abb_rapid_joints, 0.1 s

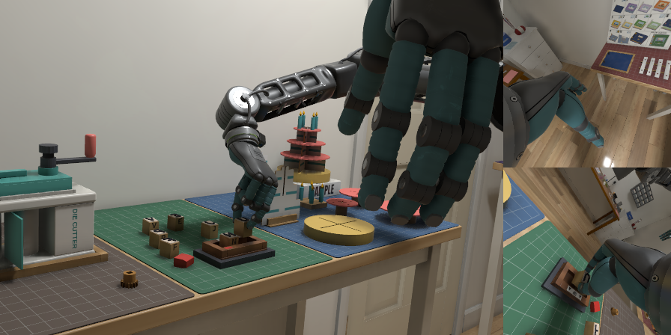R joints 99 62 -112 99 -45 65 65, 483 -232 68, 26 22 -94, -63 78 0, 13, tips 15 25 124, 15 63 125, 7 44 63, -10 42 56. L joints 4 117 12 115 95 -93 121, 443 455 310, 23 -22 -95, -2 -97 22, 96, tips 15 12 123, 21 -106 124, 4 -106 125, -13 -107 122. Torso joints 333. Base. Camera 529 813 362, -5 -98 -18, -100 3 7
T_ROB_R: MoveAbsJ [99.3,62.2,-112.4,99.4,-44.9,65.3,65.0], vmax, fine, tool0;
T_ROB_R: g_MoveTo 13.3;
T_ROB_R: Set_thumb [15.5,25.3,124.2];
T_ROB_R: Set_index [15.3,62.8,125.4];
T_ROB_R: Set_middle [6.7,44.2,63.2];
T_ROB_R: Set_ring [-10.0,42.3,56.0];
T_ROB_L: MoveAbsJ [4.5,117.2,12.0,114.8,94.6,-93.2,120.9], vmax, fine, tool0;
T_ROB_L: g_MoveTo 96.0;
T_ROB_L: Set_thumb [15.0,12.0,123.1];
T_ROB_L: Set_index [21.1,-105.6,124.2];
T_ROB_L: Set_middle [4.0,-106.2,125.3];
T_ROB_L: Set_ring [-12.6,-106.9,121.5];
Set_torso [333.2];
Set_base [0.0,0.0,0.0];

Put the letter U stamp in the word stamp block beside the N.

T_ROB_R: MoveAbsJ [99.2,62.0,-112.4,99.1,-44.9,65.2,64.8], vmax, fine, tool0;
T_ROB_R: g_MoveTo 0.1;
T_ROB_R: Set_thumb [16.4,39.6,120.7];
T_ROB_R: Set_index [17.7,48.0,120.5];
T_ROB_R: Set_middle [6.6,44.3,63.1];
T_ROB_R: Set_ring [-10.0,42.4,55.9];
Set_base [0.1,0.1,0.0];
